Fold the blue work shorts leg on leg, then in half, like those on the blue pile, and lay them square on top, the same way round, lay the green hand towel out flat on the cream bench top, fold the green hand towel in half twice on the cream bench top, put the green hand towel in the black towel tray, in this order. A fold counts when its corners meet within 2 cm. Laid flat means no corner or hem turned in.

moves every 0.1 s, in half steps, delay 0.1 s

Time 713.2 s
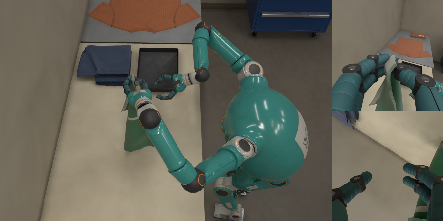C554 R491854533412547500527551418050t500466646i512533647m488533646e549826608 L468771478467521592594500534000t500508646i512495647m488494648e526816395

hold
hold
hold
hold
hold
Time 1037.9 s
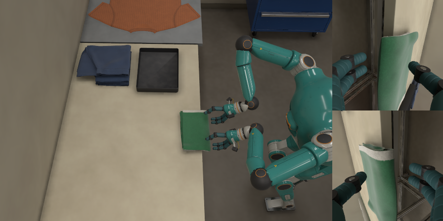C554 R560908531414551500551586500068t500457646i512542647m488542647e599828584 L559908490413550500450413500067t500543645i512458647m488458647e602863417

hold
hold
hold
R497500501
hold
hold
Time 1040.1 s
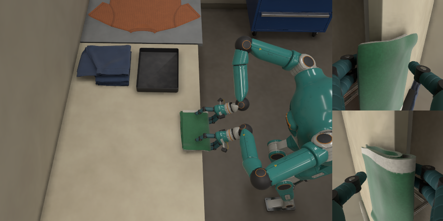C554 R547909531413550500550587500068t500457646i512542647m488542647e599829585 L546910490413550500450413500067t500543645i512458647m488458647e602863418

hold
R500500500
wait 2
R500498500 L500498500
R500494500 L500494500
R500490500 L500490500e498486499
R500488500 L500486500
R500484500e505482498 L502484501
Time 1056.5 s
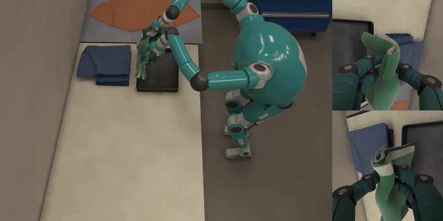C554 R474863634440580501580560499007t500483646i512507648m488507648e553806692 L472864593440580501420440501007t500515646i512490647m488492648e540832527

hold
hold
hold
hold
hold
R499504502 L499504502
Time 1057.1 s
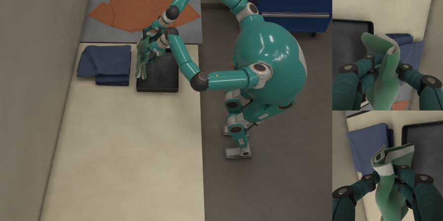C554 R474863634440580501580560499007t500483646i512507648m488507648e553806692 L472864593440580501420440501007t500515646i512490647m488492648e540832527

R501506503 L501506503
R500510504 L501510503
R500514504 L500514504
R502518505 L499518506
R501520507 L501520507
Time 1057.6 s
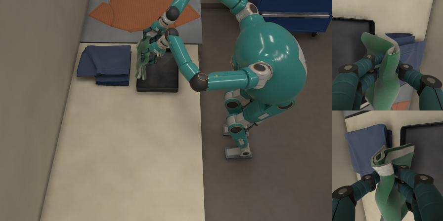C554 R474865634440580501580560499007t500483646i512507648m488507648e553807693 L472866594440580501420440501007t500515646i512490647m488492648e540833528

R499520506 L501522507
R500522504 L502522505
R503522503 L503522503
R503522503 L501522503
R501520503 L501522503
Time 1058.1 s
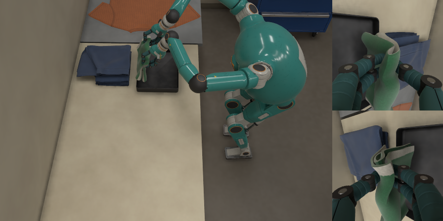C554 R474872636440580501580560499007t500483646i512507648m488507648e552809695 L473873595440580501420440501007t500515646i512490647m488492648e539836528

R502522501 L503522503
R504522502 L504520502
R506522501 L504520500
R506520501 L507520499
R511518500 L511518500
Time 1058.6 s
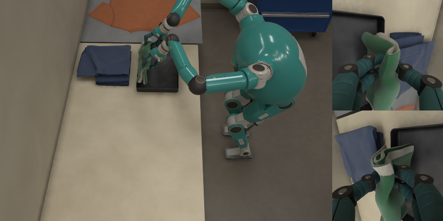C554 R475878636440580501580560499007t500483646i512507648m488507648e551811695 L473879596440580501420440501007t500515646i512490647m488492648e539839528

R515514500e504496502 L515514500
R517512501e505492502 L518512499
R520508500 L521510498
R521508498 L521508498
R521508498 L520508500
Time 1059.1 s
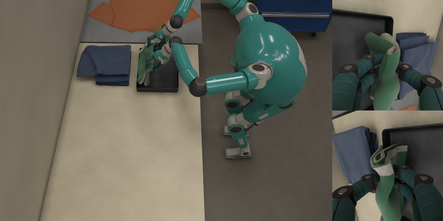C554 R479881636439580501580561499007t500483646i512507648m488507648e551811696 L478882596440580501420440501007t500515646i512490647m488492648e539841526

R520506500 L520508500
R522508501 L521508498
R522510501 L521508498
R520510500 L520510500
R518510499 L520512500
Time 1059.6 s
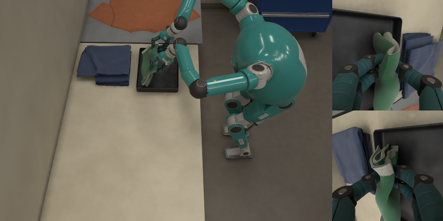C554 R485884636439580501580561499007t500483646i512507648m488507648e552811697 L484884595440580501420440501007t500515646i512490647m488492648e540841524

R516510498 L515510500
R515510500 L513508499
R511508500 L511508500
R506504501 L507506499
R503502499
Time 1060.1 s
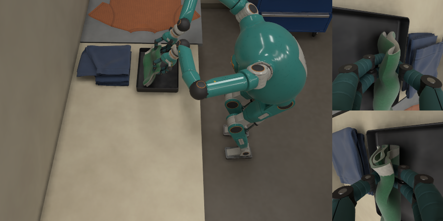C554 R489886636440580501580560499007t500483646i512507648m488507648e552811698 L487887596440580501420440501007t500515646i512490647m488492648e540842523

hold
hold
hold
hold
hold
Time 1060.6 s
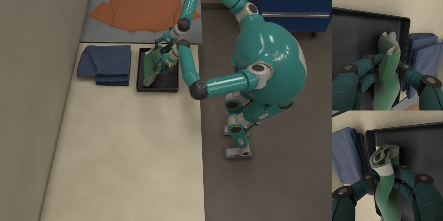C554 R489887636440580501580560499007t500483646i512507648m488507648e552811698 L488887595440580501420440501007t500515646i512490647m488492648e540843522

hold
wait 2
R502500501 L502500501
R504500500 L504500500
R506500501 L506500501
R508500501 L507502499
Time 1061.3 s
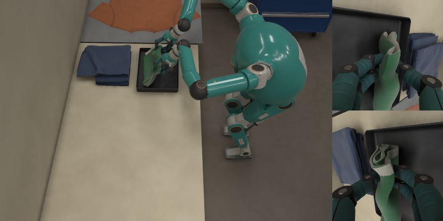C554 R490887636440580501580560499007t500483646i512507648m488507648e552811698 L488887596440580501420440501007t500515646i512490647m488492648e540843522

R509502500 L509502500
R512502499 L511502500
R512502499 L511502500
R511502500 L511502500
R511502500e504494500 L511500500
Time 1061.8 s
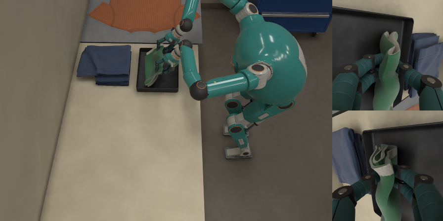C554 R492887636440580501580561499007t500483646i512507648m488507648e553811699 L491888596440580501420440501007t500515646i512490647m488492648e540843522

R509500500e504492500 L509500500e503492499
R506500501 L506500501
R504500500 L504500502
L502502501
hold
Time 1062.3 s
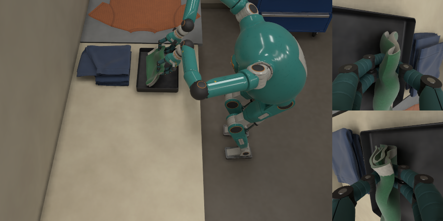C554 R495887636440580501580560499007t500483646i512507648m488507648e553810699 L493888596440580501420440501007t500515646i512490647m488492648e540842522

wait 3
R497498501 L498498499
R494494499 L496494500
R491492500 L491492500
R488490501 L487490501
R484486502 L485486500
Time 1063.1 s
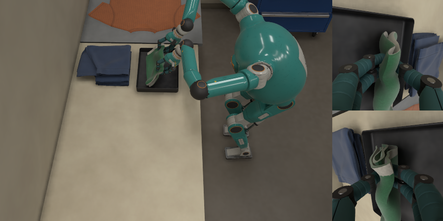C554 R494886636440580501580560499007t500483646i512507648m488507648e553810699 L492887596440580501420440501007t500515646i512490647m488492648e540841522

R482484501 L483484499
R480486500498500499500 L481486498
R480486500 L480486500
R479486502 L480486500
R482486501 L480486500
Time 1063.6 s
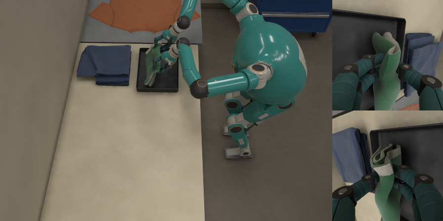C554 R489882636440580501580560498007t500483646i512507648m488507648e553810699 L487883595440580501420440501007t500515646i512490647m488492648e540840523

R482486501 L481486498
R480486500 L481486498
R480488500e501492492 L480486500
R479488502e501494494 L479488502
R479490504 L479490502
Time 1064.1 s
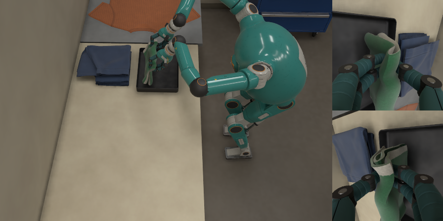C554 R483879637440580501580560499007t500483646i512507648m488507648e553809698 L481879595440580501420440501007t500515646i512490647m488492648e540839524

R477496503 L478494501
R476496500 L476496500
R478496501 L477496498
R478498501 L478498499
R475500502 L478500501
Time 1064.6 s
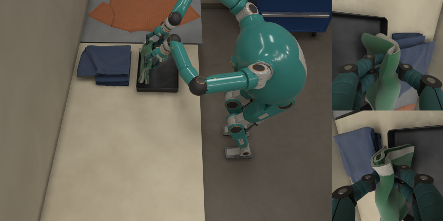C554 R478877637440580501580560499007t500483646i512507648m488507648e552810696 L476878595440580501420440501007t500515646i512490647m488492648e539839526

R475500502 L475500502
R478500501 L476500500
R478500501 L476500500
R476502500 L478500501
R478502499 L479502502
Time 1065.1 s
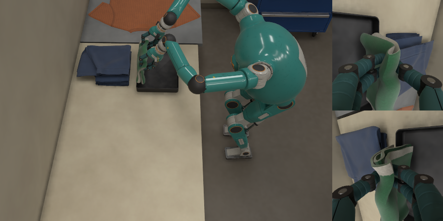C554 R471877637440580501580560499007t500483646i512507648m488507648e550813694 L469878595440580501420440501007t500515646i512490647m488492648e538839529

R483500499 L482502501
R487500501 L487500499
R491500500 L491500500
L496500500
hold
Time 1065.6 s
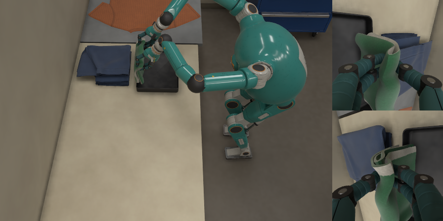C554 R466877637440580501580560499007t500483646i512507648m488507648e548814692 L464878595440580501420440501007t500515646i512490647m488492648e537840531

hold
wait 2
R500500500500500504500 L502500501501500503500
R503500499500498509500 L502500501501500507500
R504500500501498513500e507490503 L503502499501500513500
R504502502502500516500 L505502498499500517500
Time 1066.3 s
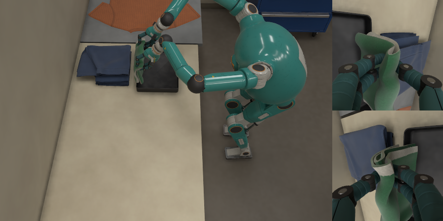C554 R466877637437578500578563499007t500483646i512507648m488507648e548814693 L464878595438579501421438501007t500515646i512490647m488492648e537840531

R505502502502502521500e504494502 L505502498499500522500e506500481
R506502501500500524500 L504502500500500524500
R506504501499500526500t500513495 L507502499502500525500
R505504502501500527500 L507504499502500525500
R506504501502500525500 L504504500501500527500
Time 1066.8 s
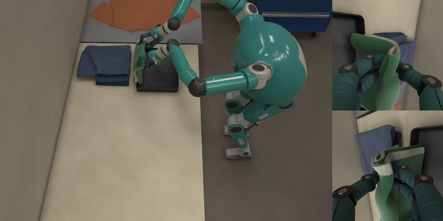C554 R467878638423564501564577499007t500482647i512506647m488506648e550813695 L465878595423564501436423501007t500516647i512491647m488493647e539842526

R507502499500500524500 L505504498499500526500
R507502499499500526500 L507504499499500526500
R506504501501500527500e492514499 L506502501501500527500
R504504500501500527500 L504504500502500525500
R504504500502500525500 L505502498500500524500
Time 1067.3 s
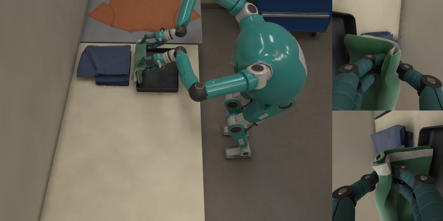C554 R468878638411545502545589499006t500482647i512506647m488506647e548817696 L467878595411545501455411501007t500516647i512491647m488493647e539847523

R506502501501500522500 L506504501501502522500
R504502500500500520500 L505502502500502520500
R503502499500500515500 L503502499500500515500
R502502501500500511500 L503502499501500512500
R502500501
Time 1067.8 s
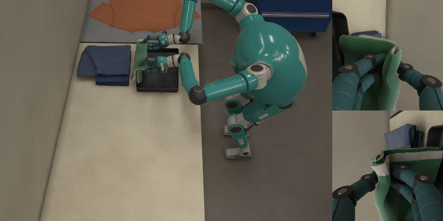C554 R469878638403525502525597500006t500482647i512505647m488505647e545822695 L468879595403525502475403501007t500516647i512492647m488493647e540852522

hold
hold
hold
hold
hold
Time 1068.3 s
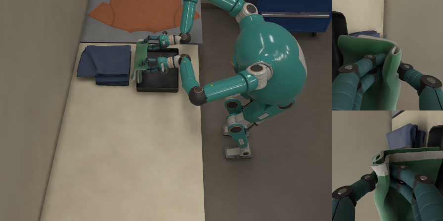C554 R470878638403523502523597500006t500482647i512505647m488505647e545823695 L468879595403523502477403500007t500516647i512492646m488493647e540853522

hold
hold
hold
R500504500 L500502500
R500508500 L500506500
R500512500 L500512500
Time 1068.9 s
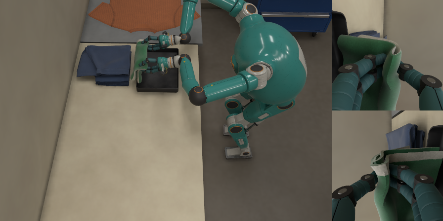C554 R470879638403523502523597500006t500482647i512505647m488505647e545823695 L468879595403523502477403500007t500516647i512492646m488493647e540853522

R503514499e496502489 L500514500499498502500
R507516499e497494483 L504516500
R512514499e498488479 L512514499
R515512500e500486485 L518512499
R519508502e500492489 L520510500
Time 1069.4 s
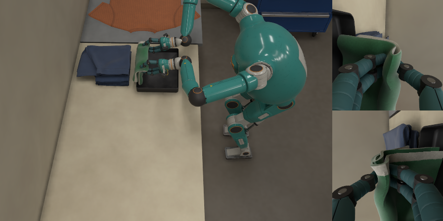C554 R471882638403523502523597500006t500482647i512505647m488505647e544823692 L469883595402522501478402500007t500516647i512492646m488493647e539855522

R522506501e501490492 L520506500
R522506501e501494494 L521506498
R522504499e501494494 L521506498
R521504498e500496491 L521506498
R520506500e499498493 L522506501
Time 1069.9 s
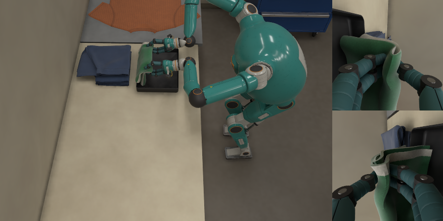C554 R477884638403523502523597500006t500482647i512505647m488505647e544821690 L475885595402522501478402500007t500516647i512492646m488494647e540856522

R522508501e499498493 L522506501
R522508501e499498493 L520506500
R520506500e500496491 L521506498
R520506500e500498491 L521506498
R520508500e498500490 L520508500
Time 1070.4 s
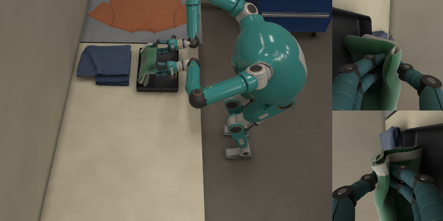C554 R482886638403523502523597500006t500482647i512505647m488505647e544820688 L480887595402522501478402501007t500516647i512492646m488493647e540858521

R520508500e498500490 L520508500
R520508500e498500486 L520510500
R518510499e497502488 L517510501
R513508499e497502492 L513508501
R509508500e498502490 L511508500
